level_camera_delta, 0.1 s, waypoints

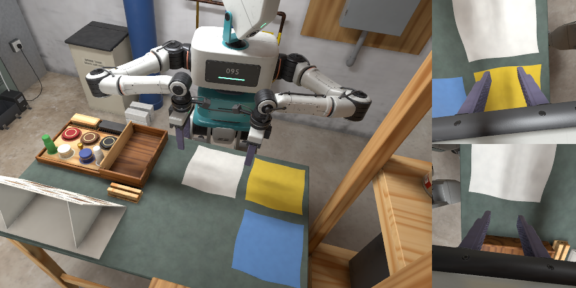R -71 768 734, 2 100 0, -26 1 -96, 54. L 178 766 668, -3 100 1, 26 0 97, 54. Base. Camera 898, 5 73 69, 100 -7 0

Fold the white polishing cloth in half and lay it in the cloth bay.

R512518497500497503500 L489515501500498500500 B500500500
